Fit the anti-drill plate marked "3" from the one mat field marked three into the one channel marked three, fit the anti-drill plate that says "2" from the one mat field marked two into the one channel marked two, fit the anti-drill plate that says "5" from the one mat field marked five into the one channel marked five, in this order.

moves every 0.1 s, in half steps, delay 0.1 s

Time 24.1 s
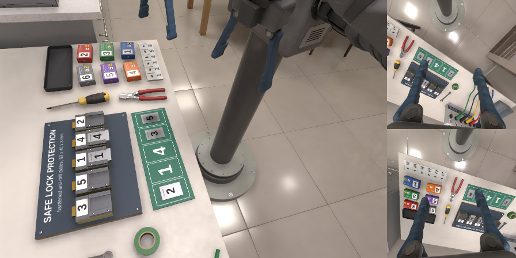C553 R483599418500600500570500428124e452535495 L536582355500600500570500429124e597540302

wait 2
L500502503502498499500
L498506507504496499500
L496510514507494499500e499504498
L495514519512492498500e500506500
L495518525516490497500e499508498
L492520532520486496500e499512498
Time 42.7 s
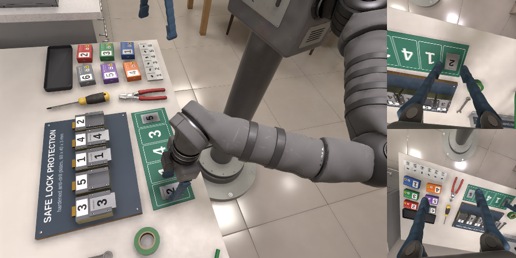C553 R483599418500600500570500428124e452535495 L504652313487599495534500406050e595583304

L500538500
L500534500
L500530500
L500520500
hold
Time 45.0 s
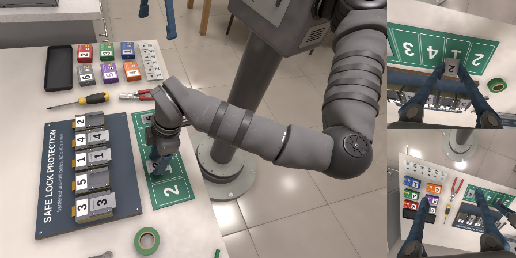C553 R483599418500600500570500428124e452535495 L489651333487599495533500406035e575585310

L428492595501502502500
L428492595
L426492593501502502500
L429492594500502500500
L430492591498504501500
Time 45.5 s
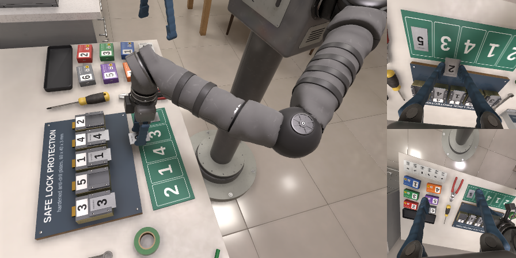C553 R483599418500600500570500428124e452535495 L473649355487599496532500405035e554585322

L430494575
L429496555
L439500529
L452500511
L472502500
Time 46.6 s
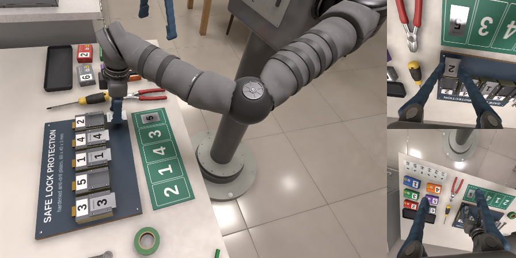C553 R483599418500600500570500428124e452535495 L456649368487599496530500405035e540584335

L486498496
L486498496
L488498494
L489500496
L487500497
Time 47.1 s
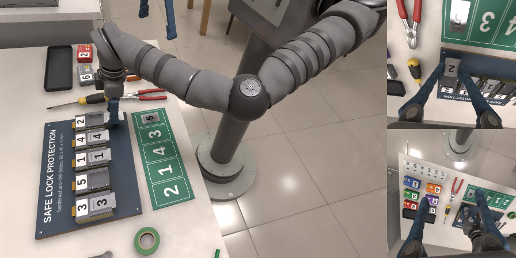C553 R483599418500600500570500428124e452535495 L453648367487599496530500405035e538583337

L487500497
L490500498
hold
hold
hold
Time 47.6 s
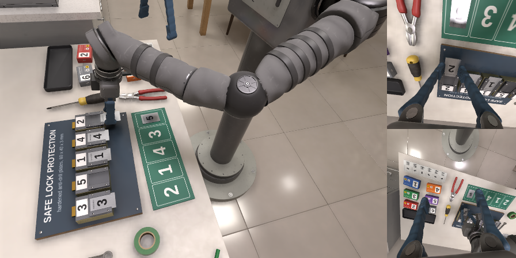C553 R483599418500600500570500428124e452535495 L451648367487599496530500405035e537583338

L500500500500500500513
hold
hold
hold
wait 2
L503500500
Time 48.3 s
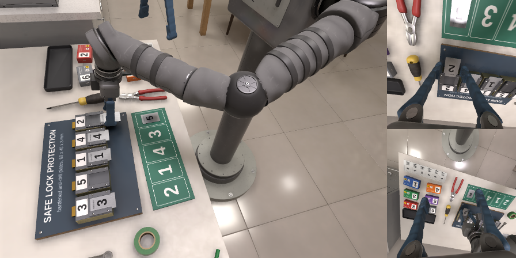C553 R483599418500600500570500428124e452535495 L451648367487599496530500405048e537583338

L514504504
L529508510
L544512513
L551512515
L549510516
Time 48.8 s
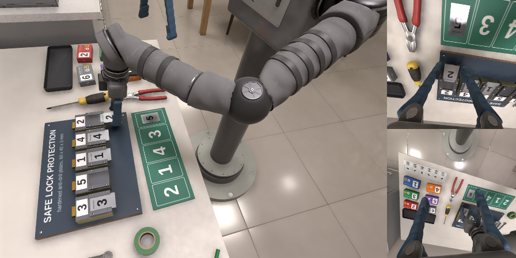C553 R483599418500600500570500428124e452535495 L458650369486599495530500405048e541585334

L540510514
L526508510
hold
hold
hold
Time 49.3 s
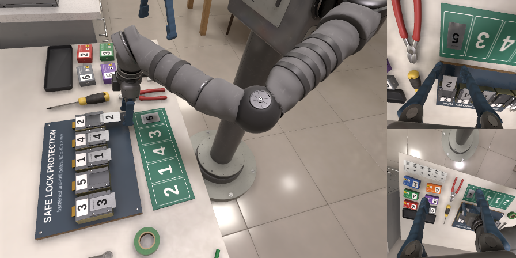C553 R483599418500600500570500428124e452535495 L463652371487599496530500405048e544586331

hold
L500498500500500500468
hold
hold
hold
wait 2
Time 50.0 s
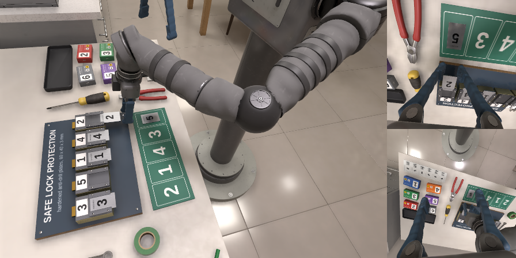C553 R483599418500600500570500428124e452535495 L463651371487599496530500405016e544586331

L499500498
L492500496
L482500494
L477500493
L472500491
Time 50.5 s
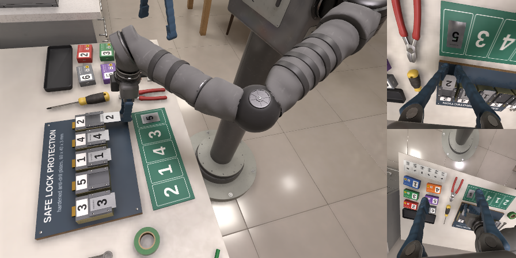C553 R483599418500600500570500428124e452535495 L462651370487599496530500405016e543586332

L466500489
L472504491
L475500492
L474500490
L475498492
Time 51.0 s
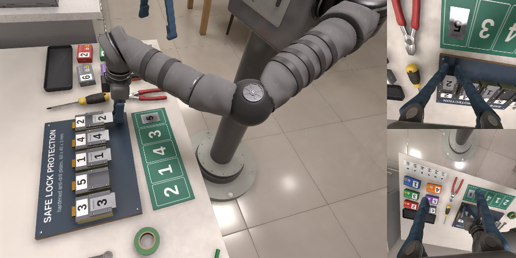C553 R483599418500600500570500428124e452535495 L455652368487599496530500405016e539585336

L478498492
L483500495
hold
hold
hold
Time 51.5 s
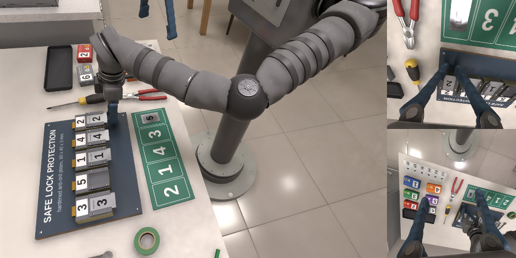C553 R483599418500600500570500428124e452535495 L453651367487599496530500405016e538585338

L521498506500500500534
L547496516
L580494528500498500500
L599496536500496500500
L603498538500496500500e549508455
L596500535502496499500
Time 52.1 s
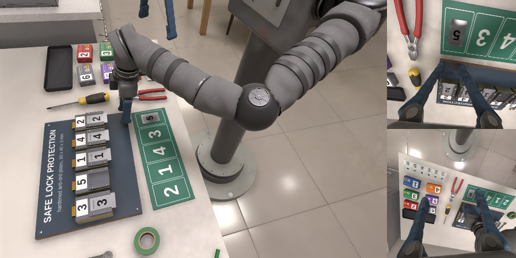C553 R483599418500600500570500428124e452535496 L466650372486599495532500405050e546586329

L579500531500496497500
L560500523
L537500514500498497500
hold
hold
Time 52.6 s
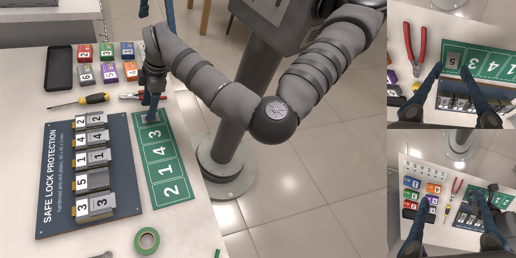C553 R483599418500600500570500428124e452535495 L481650377486599495534500406050e551586324

hold
hold
L500516500
L500532500500498500500
L500540500
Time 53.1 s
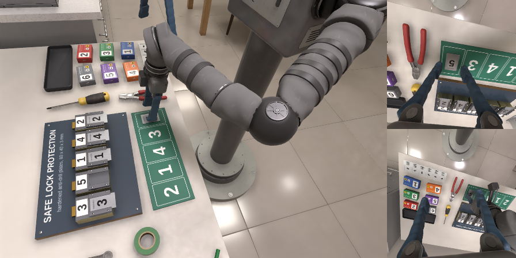C553 R483599418500600500570500428124e452535495 L481653377487599495534500406050e552587325

L500538500
L500534500
L500530500
L502520499
hold
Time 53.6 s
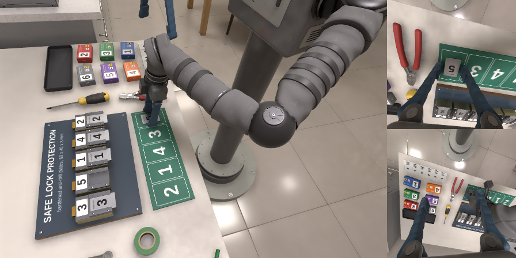C553 R483599418500600500570500428124e452535495 L481658377487599495535500406050e552591326

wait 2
L502516499500500500490
L502516499500500500490
L502516499500500500490
hold
L503516500500500500490
hold
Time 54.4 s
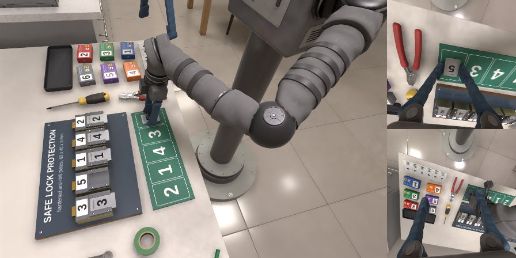C553 R483599418500600500570500428124e452535495 L481658377487599495535500406041e552591326

L503516500
hold
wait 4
L501492492
L501470479
L499458444
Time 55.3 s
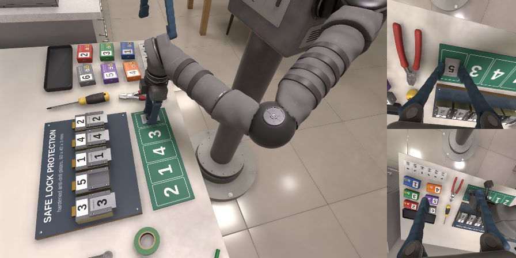C553 R483599418500600500570500428124e452535495 L481658376487599495535500406035e553589325

L496458413500502500500e535476464
L495470386e547484462
L494480376500504500500
L495488373
L493490371500504500500
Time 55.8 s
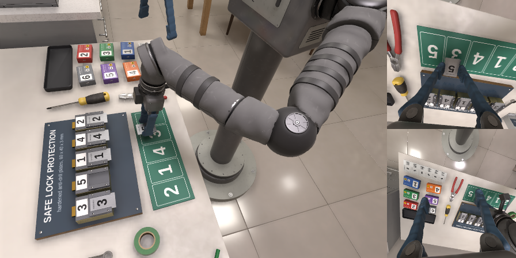C553 R483599418500600500570500428124e452535496 L480650355487599496533500406035e562586317

L493490371
L490488374498502501500
L483490385498502501500
L476494401498502501500
L468498428
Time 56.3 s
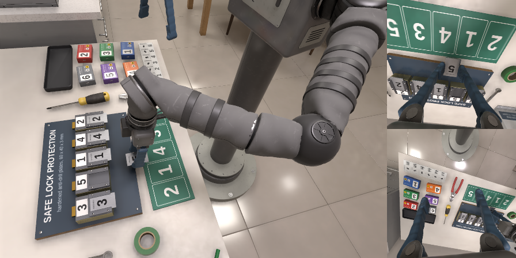C553 R483599418500600500570500428124e452535495 L477648327487599497531501405035e567583313

L465500457
L474502480
hold
hold
hold
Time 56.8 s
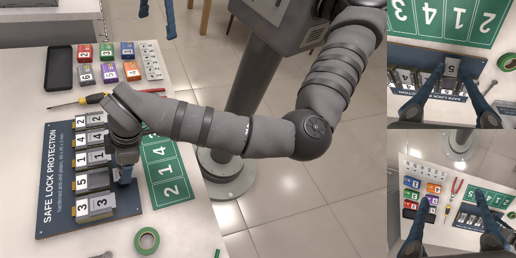C553 R483599418500600500570500428124e452535495 L471649319486599496531500405035e563583315

hold
L496500498
L490500498
L486498496
L486498496
L488498494
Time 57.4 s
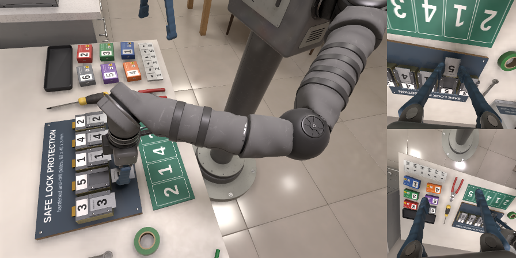C553 R483599418500600500570500428124e452535495 L470649319486599496531500405035e561583316

L488500494
L486500496
L487500497
hold
hold
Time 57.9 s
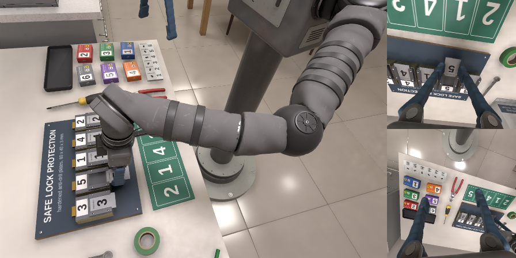C553 R483599418500600500570500428124e452535495 L467649318486599496531500405035e559583318

hold
L500500500500500500513
hold
hold
hold
hold
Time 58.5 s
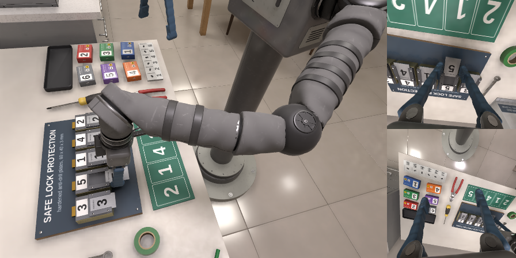C553 R483599418500600500570500428124e452535495 L467648318486599496531500405048e559583318

hold
L503500500
L514504504
L530508509
L545512515
L551512518
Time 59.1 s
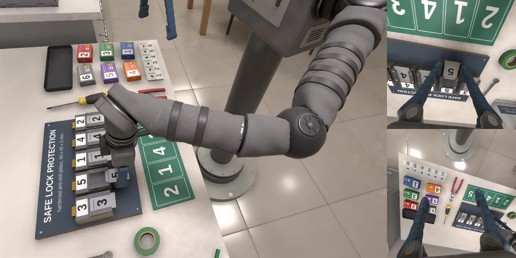C553 R483599418500600500570500428124e452535496 L471649319486599496531500405048e563584315

L548512518
L540510514
L525506508
hold
hold
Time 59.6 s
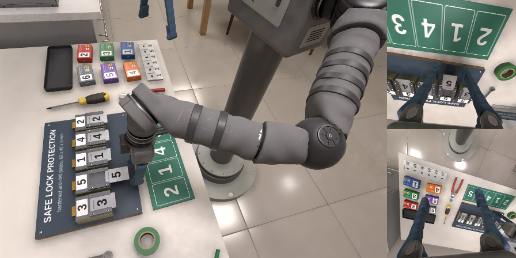C553 R483599418500600500570500428124e452535495 L479651322486599495531500405048e570585312

hold
hold
L500500500500502500468
hold
hold
hold
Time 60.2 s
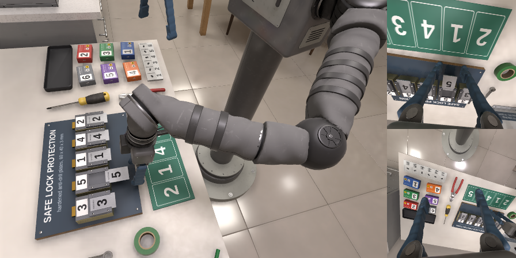C553 R483599418500600500570500428124e452535495 L479651322486599496530500405048e570585312

hold
hold
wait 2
L496500498
L488500494
L478500492
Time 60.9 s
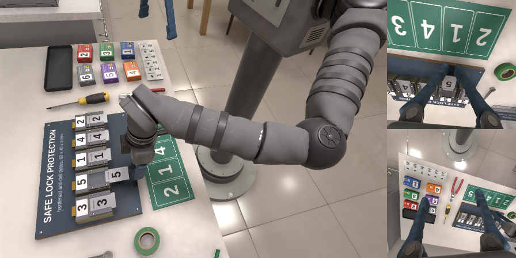C553 R483599418500600500570500428124e452535495 L478651322486599496530500405016e570585312

L475500492
L468500490
L460498486
L452498482
L444498479498498504500
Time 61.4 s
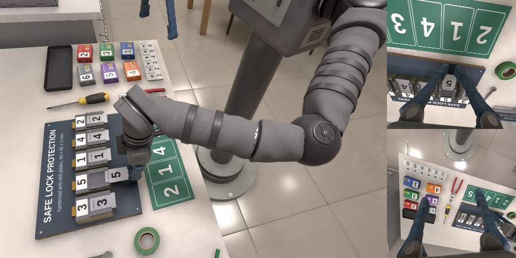C553 R483598418500600500570500428124e452535495 L478651322489599497530500405016e567584314

L507508505502502496500
L542508517
L537504511
R499502498 L504502502500500500500
hold
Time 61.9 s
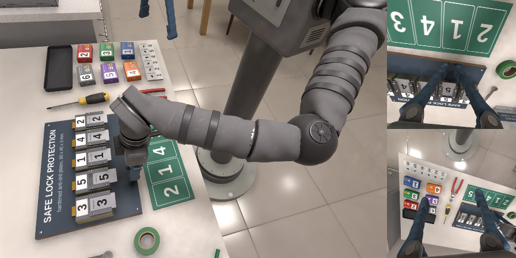C553 R482599418500600500570500428124e452535495 L476652322489599497529500404016e567585314

hold
L497500497
hold
L497500500
hold
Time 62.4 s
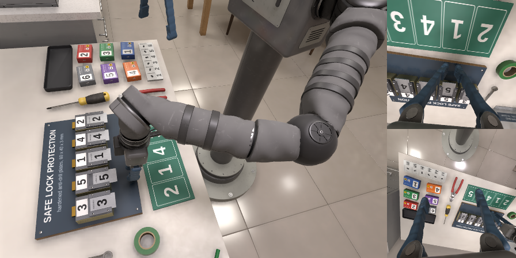C553 R483599418500600500570500428124e452535496 L476652321489599497530500404016e566585314

hold
hold
L499500498
L497500500
hold
L497500500
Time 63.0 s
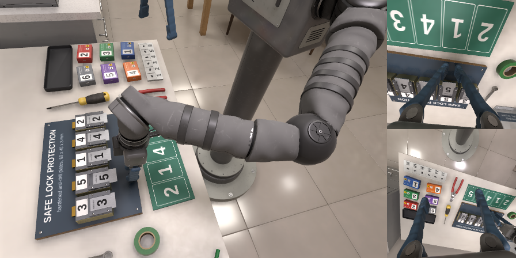C553 R483599418500600500570500428124e452535496 L476652321489599497529500404016e566585314

hold
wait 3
L497500500
hold
hold
hold
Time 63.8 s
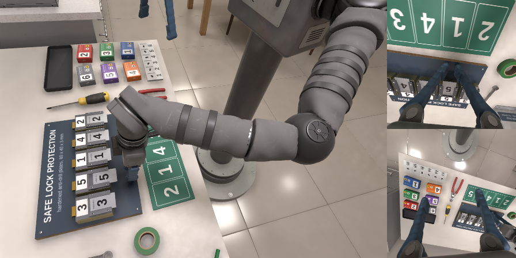C553 R483599418500600500570500428124e452535496 L475652321489599497529500404016e566585314

L499500498
L496500498
L492498496498498501500
L489498496500498503500
L488496494
L488498494500500503500
L488498494498500504500
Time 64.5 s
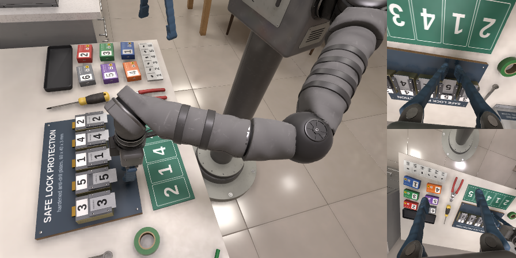C553 R483599418500600500570500428124e452535496 L473652320488599497530500405016e564585315

L489498496
L489500496
L489500496
L490500498
L490498498
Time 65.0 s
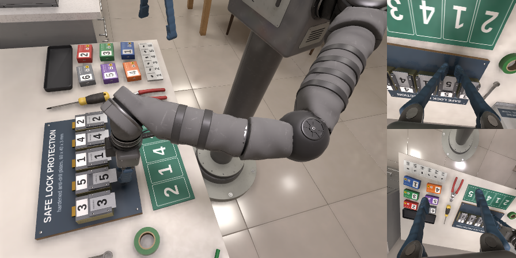C553 R483599418500600500570500428124e452535496 L471651319486599496530500405016e563585316

L490500498
L492500496
L492500496
L491500495
L490500498
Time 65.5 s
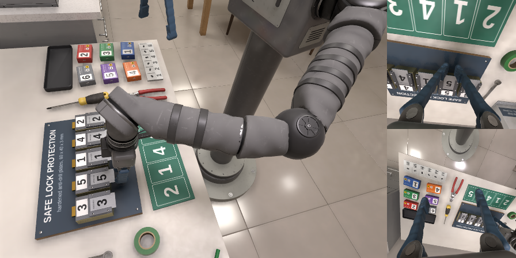C553 R483599418500600500570500428124e452535496 L469651319486599496530500405016e561584317

hold
L494500499
R499500498
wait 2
L522494508500500500540
L548484518500500500540
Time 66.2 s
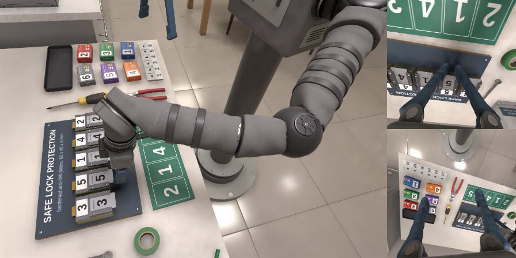C553 R483599418500600500570500428124e452535495 L468651318487599496530500405016e561584317

L571458524500500500540
L573430523500500500540
R500500500 L562412522502500499540
L551408518502500499540
L539420512502500499540
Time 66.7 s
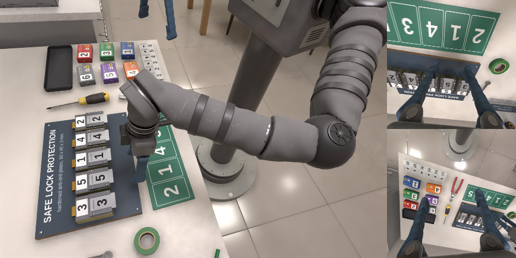C553 R483599418500600500570500428124e452535495 L482638323486599495530500405090e574577308

L528436509500500497522
L517462505
hold
hold
hold
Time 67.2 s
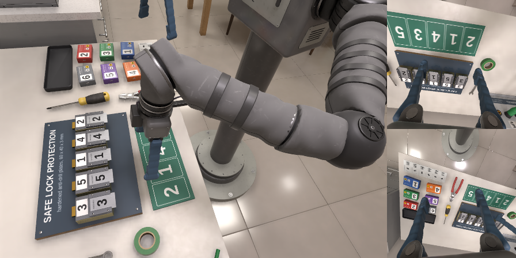C553 R483599418500600500570500428124e452535495 L487628324486599495530500405123e576572306

hold
hold
hold
hold
hold
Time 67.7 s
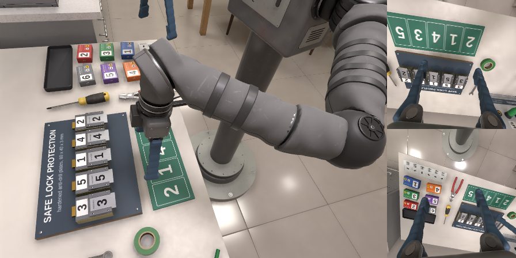C553 R483599418500600500570500428124e452535495 L487628324487599495530500405123e576572307

hold
hold
hold
hold
hold
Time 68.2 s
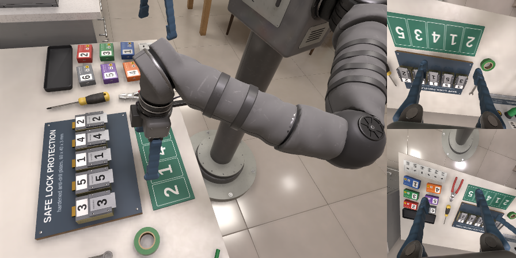C553 R483599418500600500570500428124e452535495 L487628324487599495530500405123e576572307

done
